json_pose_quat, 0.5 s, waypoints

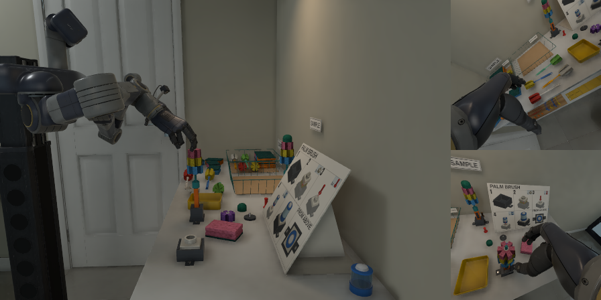R 466 -90 1035, 27 33 -90, 80 -60 2, 51, tips 15 12 125, 24 77 126, 7 78 126, -10 41 60, -22 41 54. L 291 406 1070, 0 0 -100, -100 0 0, 96, tips 15 12 123, 21 -106 124, 4 -106 125, -13 -107 122, -28 -104 102. Base. Camera 572 -1153 1204, 3 98 -17, 100 -3 -2
{"right": {"position": [0.466, -0.090, 1.035], "rotation": [0.091, -0.872, -0.437, -0.200], "gripper": 0.051, "thumb": [0.015, 0.012, 0.125], "index": [0.024, 0.077, 0.126], "middle": [0.007, 0.078, 0.126], "ring": [-0.010, 0.041, 0.060], "little": [-0.022, 0.041, 0.054]}, "left": {"position": [0.291, 0.406, 1.070], "rotation": [0.001, 0.707, -0.707, 0.001], "gripper": 0.096, "thumb": [0.015, 0.012, 0.123], "index": [0.021, -0.106, 0.124], "middle": [0.004, -0.106, 0.125], "ring": [-0.013, -0.107, 0.122], "little": [-0.028, -0.104, 0.102]}, "base": [0.000, 0.000, 0.000]}

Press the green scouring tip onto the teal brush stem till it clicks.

{"right": {"position": [0.461, -0.096, 1.039], "rotation": [0.091, -0.872, -0.438, -0.199], "gripper": 0.066, "thumb": [0.015, 0.006, 0.125], "index": [0.024, 0.087, 0.125], "middle": [0.007, 0.088, 0.126], "ring": [-0.010, 0.041, 0.065], "little": [-0.021, 0.039, 0.059]}, "left": {"position": [0.292, 0.407, 1.070]}}
